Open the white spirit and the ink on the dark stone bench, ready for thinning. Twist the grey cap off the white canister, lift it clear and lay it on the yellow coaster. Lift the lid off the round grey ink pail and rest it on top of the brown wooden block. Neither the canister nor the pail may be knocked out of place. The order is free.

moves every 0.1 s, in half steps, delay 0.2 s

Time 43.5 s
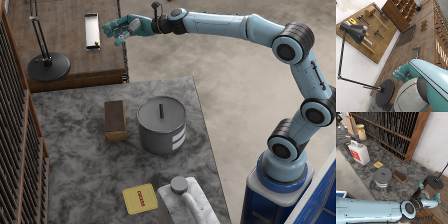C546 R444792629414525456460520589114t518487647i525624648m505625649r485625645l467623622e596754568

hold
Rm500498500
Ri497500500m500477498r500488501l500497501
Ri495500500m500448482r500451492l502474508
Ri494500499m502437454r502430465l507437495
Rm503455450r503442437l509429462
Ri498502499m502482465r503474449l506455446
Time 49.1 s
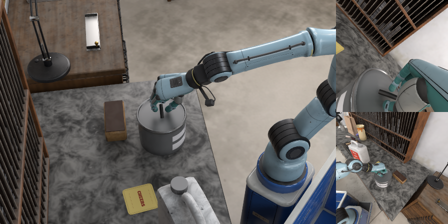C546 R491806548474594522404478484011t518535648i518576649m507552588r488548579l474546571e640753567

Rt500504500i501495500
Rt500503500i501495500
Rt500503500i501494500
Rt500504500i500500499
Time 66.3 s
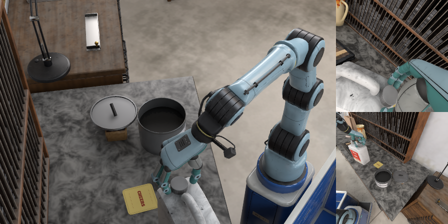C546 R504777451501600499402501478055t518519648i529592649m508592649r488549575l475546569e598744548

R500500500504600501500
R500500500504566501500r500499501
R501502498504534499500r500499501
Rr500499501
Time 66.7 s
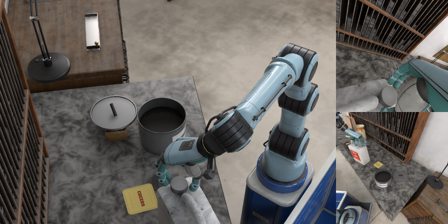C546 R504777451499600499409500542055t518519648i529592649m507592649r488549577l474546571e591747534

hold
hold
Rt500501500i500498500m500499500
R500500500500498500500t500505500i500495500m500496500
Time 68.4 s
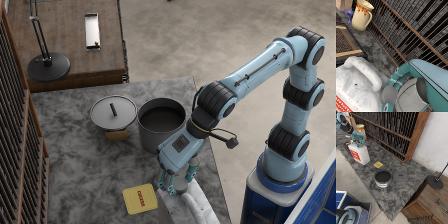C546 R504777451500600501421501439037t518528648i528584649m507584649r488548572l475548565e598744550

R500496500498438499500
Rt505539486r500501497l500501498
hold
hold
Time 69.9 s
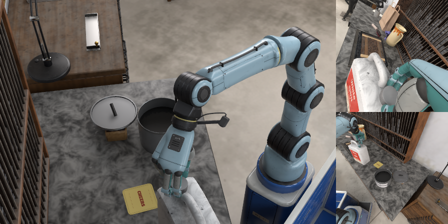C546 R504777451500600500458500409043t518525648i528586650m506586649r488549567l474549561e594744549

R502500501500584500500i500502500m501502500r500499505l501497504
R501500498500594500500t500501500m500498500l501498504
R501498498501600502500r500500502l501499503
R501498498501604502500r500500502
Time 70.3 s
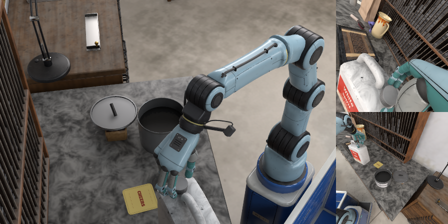C546 R504777451501600500430501429057t517518648i528592650m507594649r489548573l474547565e598744550

R498498499501612502500r500500502l500500502
R498500499502622501500r500500503l500500502
R498502499502618501500l500500502
R501500498504604501500
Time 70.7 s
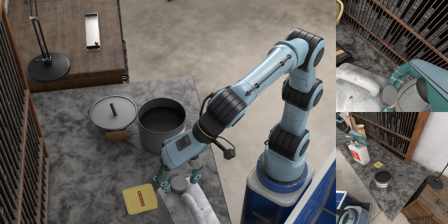C546 R504777451501600499402501483055t517519648i528592650m507593649r489548576l475546568e597744546

R500500500504574501500
hold
R500502500502516499500
hold
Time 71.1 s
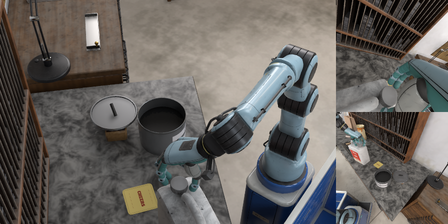C546 R504777451500600499410500544055t517519648i528592650m507592649r489548578l475546570e590747531

hold
Ri500499500m500499500
Rt500504500i500495500m500496500
R500500500500498500500t500508500i500492500m500493500
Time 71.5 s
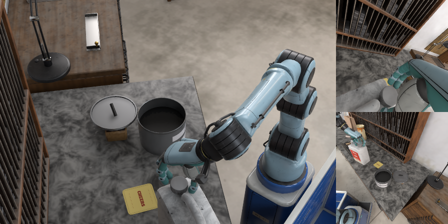C546 R504777451500600500414500551055t517519648i528592650m507592649r489548578l475546570e588748529

Rt500510500i500490500m500490500
R500500500500494500500t500510500i500494500m500495500
R500500500500474500500t500500499i500498500m500499500
R502500501500450500500t501515496i499491497m500493497r499500499l500501499
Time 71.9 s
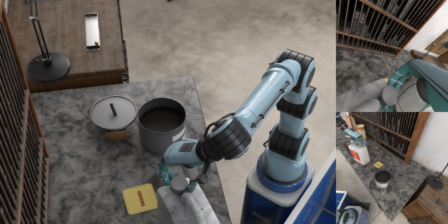C546 R504777451500600500413500550041t517526649i529585650m507585650r489548578l475546570e588748529

R501500502500416500500t503530491i498484496m500486495r500500497l501501497
R502498501500392500500t504541486i497478494m499481493r500500496
R501496502498382501500l501501497
R500498500498384501500t504540486i497477494m500481493r500500497l500500497
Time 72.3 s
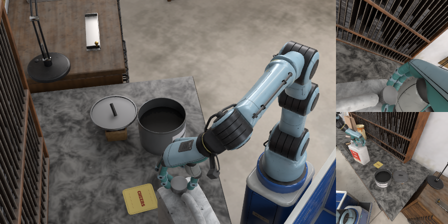C546 R504777451501600501402501518038t518527648i529584649m507584649r488548576l475547568e592746535

R500496500498390501500i497477493r500500497l500500497
R500496500498396501500r500500497l500501497
R502494501496400499500r500501497l500501497
R502492501496406499500r500501497l500501497
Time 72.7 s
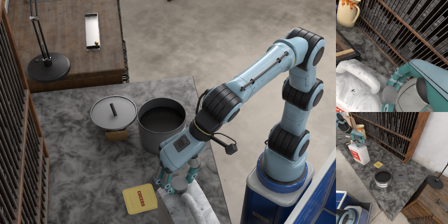C546 R504777451500600502413501451038t518528648i528584649m507584649r489548572l475547565e598744548

R502490501498414499500
R502490501498438499500r499501498l500501498
R502490501498466499500
R502490501
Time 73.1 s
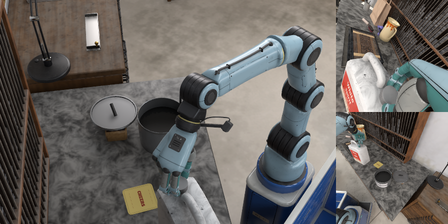C546 R504777451500600501451501413038t517528648i528584649m508584649r489549569l474549562e596744549

Rr500502499
hold
Rt504535489i498481495m499483494
R502494501t501515497i499492498m500493498r500499500
R502498501t500499500i499500500m501500500
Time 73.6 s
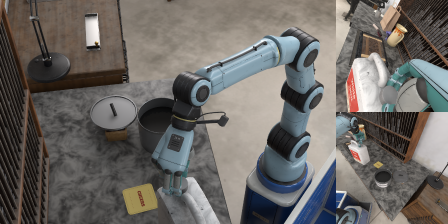C546 R504777451500600500459500409038t517528648i528584649m507584649r488551567l474549560e594744548

R502500501500502500500i500501500m500501500
R502500501500504500500
Rt501500500i500501500m500500499
R500500500500504500500t500498500i500502500m500501500
R500500500500520500500t501494500i500505500m500505500r500499502l500499502
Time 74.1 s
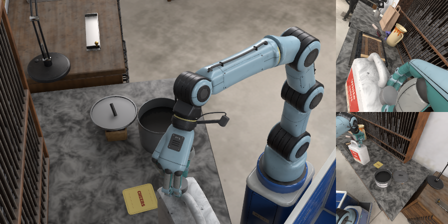C546 R504777451500600500458500409042t517525648i528586650m507586649r488550567l474549560e594744549

R500500500500542500500t501492500i500507500m500509500r500499504l501497503
R502500501500568500500t501495500i500504500m500506500r500499504l501498506
R502500501500584500500m500502500r500499508l500499504
R501498498499594502500t500501500m500498500l500500503
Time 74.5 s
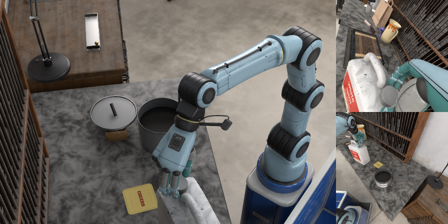C546 R504777451500600500445500417055t518519648i528592650m507593649r488549570l474547563e595744549

R501500498501600502500r500500505l500500502
R501498498501604502500m500499500l501500502
R498500499502612501500l501500502
R498500499502622501500r500500501l500500502
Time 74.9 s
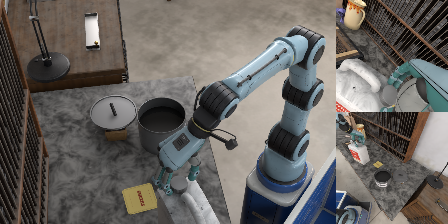C546 R504777451501600500409501459055t518519648i528593650m507592649r488548577l474547567e598743549

R498500499502618501500l500500502
R501500498503604503500l500500502
R500500500504574501500
R501500498504540501500
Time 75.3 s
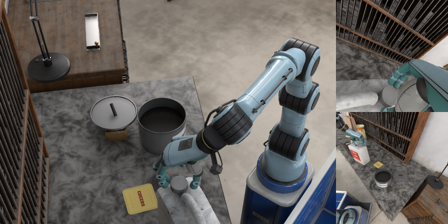C546 R504777451501600499404501527055t518519648i528593650m507592649r488548578l474547570e593745538

R500500500502516499500
hold
hold
Ri500499500m500499500
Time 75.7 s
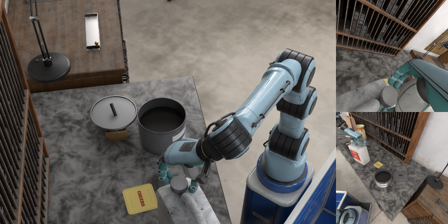C546 R504777451500600500414500550055t518519648i528593650m507592649r488548579l475547571e588748529

Rt500504500i500495500m500496500
R500500500500498500500t500508500i500492500m500492500
Rt500510500i500490500m500490500
R500500500500494500500t500510500m500495500
R500500500500476500500t500505499i500495499m500497499
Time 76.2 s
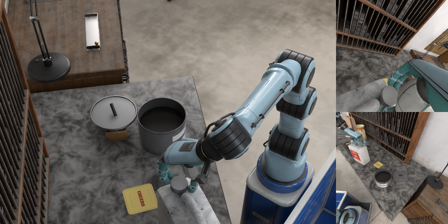C546 R504777451500600500413500550047t518523648i528588650m507588649r488548579l475547571e588748528

R500500500500450500500t502520495i499488497m500490496r500500497l500500498
R502500501500416500500t503535488i498481494m500483493r500500496l501500497
R502498501500390500500t504540486i497479494m499481493
R501496502498382499500t504541485i497477493m499479492r500500497l501501497
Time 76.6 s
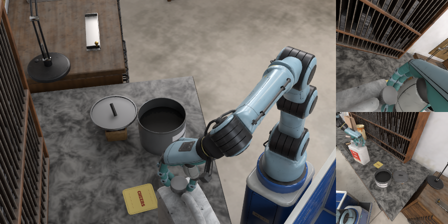C546 R504777451500600500410500543040t518526648i529585650m507584649r488548578l475547571e590747532

R501496502498384501500t504540485r500500497l501501497
R502496501496392501500r500500497
R502494501496396501500m500480493r500500497l500500497
R500494500496400499500r499501497
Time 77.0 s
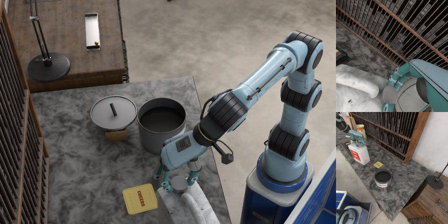C546 R504777451501600502404501474037t518528648i529583649m506583649r489548573l475548566e597744546

R500492500498406499500r499501497l500500497
R500490500498414499500t504538486i496478494r500501497l500501498
R502490501498438499500
Rt504537487i497479494m500481493r500501498l500501499
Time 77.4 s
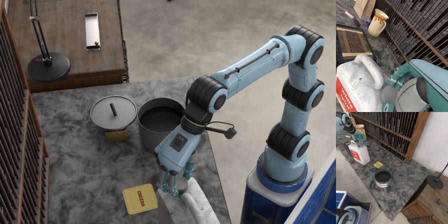C546 R504776451500600501436501423037t518528648i529583649m506583649r488548570l475548563e597743550

R500498500t503536487m500482493r499502499l500501499
hold
Rt503535488r499502499
R500498500r500501499
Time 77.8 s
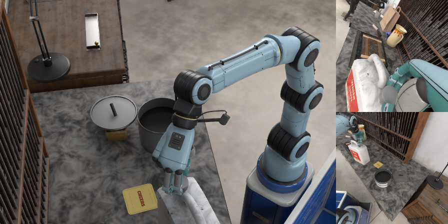C546 R504775451500600500459500409037t518528648i529583649m506583649r488550567l474549561e594744548

R499486502
R499468504498500501500
R487454517494506507500
R472450534489514511500
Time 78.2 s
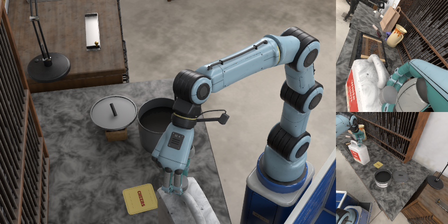C546 R504774451500600500459500409037t518528648i529583649m506583649r488551567l474549561e593744548

R451472559478524521500
R433498579469530531500
R421524595468536533500
R413540601474540528500e562512546
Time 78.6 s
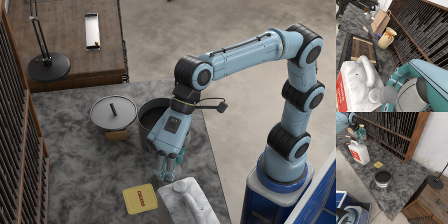C546 R498767457492599492451489413037t518528648i529583649m506583649r488551566l474549561e596743552

R411558598485540517500
R413576590492538508500
R428598574497530503500
R446620554498522499500
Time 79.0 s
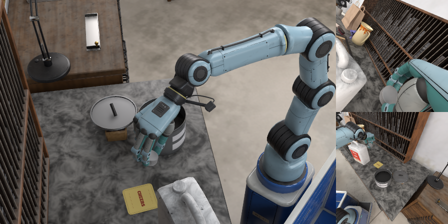C546 R482774473474595481437469429037t518528648i529583649m506583649r488551566l474549561e607744560

R469638531502514499500
R486648515506508493500
R493650504513502483500
R494644498519500470500
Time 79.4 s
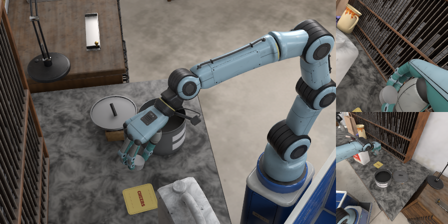C546 R474791482473595483429468438037t518528648i529583649m506583649r488551566l474549561e607746560

R493636496520500464500
R493622496520500464500
R497604497516500473500
R497588497511500482500
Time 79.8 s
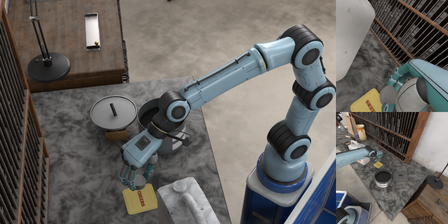C546 R473817483487599492424485436037t518528648i529583649m506583649r488551566l474549561e598747556

R500566500506500491500
R500550500
R500530500
hold
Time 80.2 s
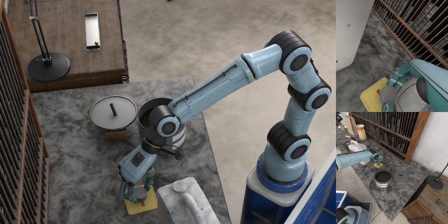C546 R473835483500600500423500436037t518528648i529583649m506583649r488551566l474549561e589749551

hold
hold
Rt501523494i498487497m501489497
Rt500504500i500498500m500498500
Rt500499500i500501500m499500500
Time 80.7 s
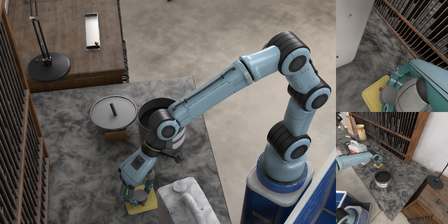C546 R473837483500600500423500436037t518528648i529583649m506583649r488551566l474549561e588750551

Rm499501500
Ri500501500
Rt500500499i500501500m500501500
Rt500497500i500504500m500504500
Rt500493500i499508500m501509500r500499502l500499502
Rt500491500i499509500m501510500r500498507l501498506
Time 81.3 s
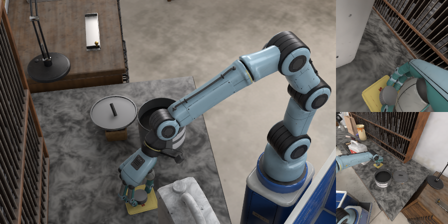C546 R473837483500600500423500436042t518525648i529586650m506585649r488551566l474549561e588750551

Rt500491500i499509500m501511500r500498505l500498504
Rt500492500i500507500m501508500r500499503
Rt500495500m501504500r500498504l501498504
Rr500498504
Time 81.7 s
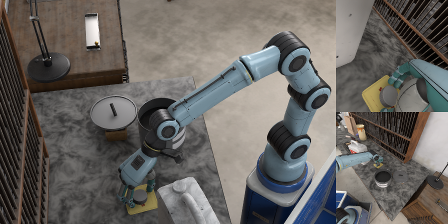C546 R473837483500600500423500436061t518516648i528595650m507596649r488549572l474547565e588750551

hold
Rr500500502l500500502
Rl500501501
Rr500501502l500501501
R500498500
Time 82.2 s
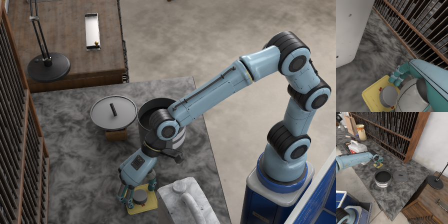C546 R473837483500600500423500436070t518511648i528600650m508600649r488547577l474545570e588750551

R500490500
R502470501
R503444503499500502500
R509418505497500505500
R516400510493500511500
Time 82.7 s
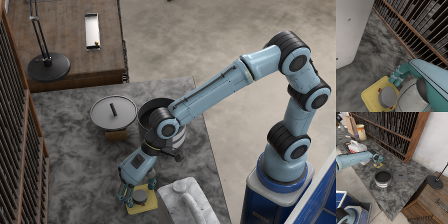C546 R473835483500600500423500436070t517511648i528600650m508600649r488548578l474546571e588750551

R527386516490500516500
R535380522487500524500
R545380525484500527500
R547390527484500529500
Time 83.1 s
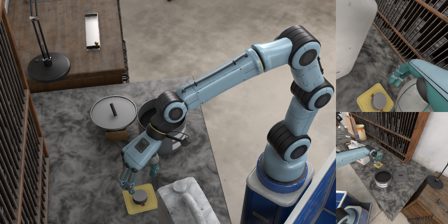C546 R476817484493600496424492436070t517511648i528600650m508600649r488548578l474546571e596747555

R543406524485500525500
R532430519488500520500
R518460511
R507484504497500505500
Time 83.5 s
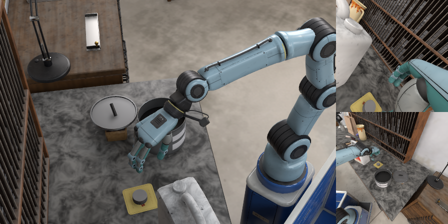C546 R483798488477596487427474438070t518511648i528600650m508600649r488548578l474546571e613746563

hold
hold
hold
hold
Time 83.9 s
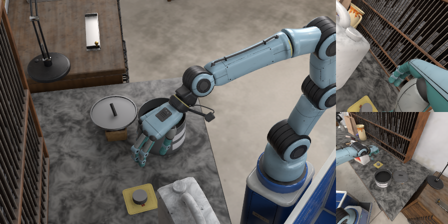C546 R484795489473595484428469438070t518511648i528600650m508600649r488548578l474546571e618747565

hold
hold
hold
hold
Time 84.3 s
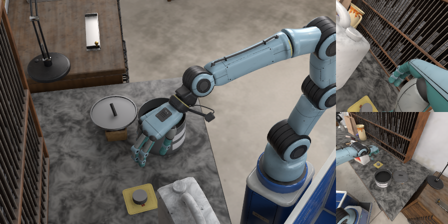C546 R484795489473595484428469438070t518511648i528600650m508600649r488548578l474546571e618747565

hold
hold
hold
hold
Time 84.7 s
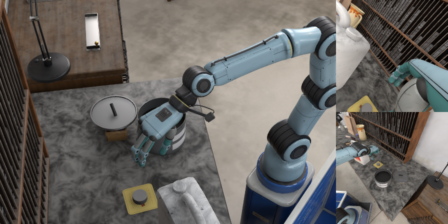C546 R484795489473595484428469438070t518511648i528600650m508600649r488548578l474546571e618747565

done
